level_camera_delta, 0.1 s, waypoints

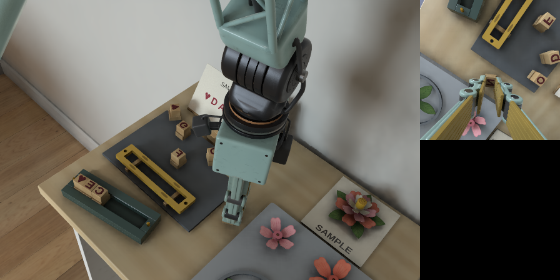R 92 686 436, 0 100 0, 29 0 96, 19. Camera 727, 5 76 65, 100 -7 0

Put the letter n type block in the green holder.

R500499500500499500491
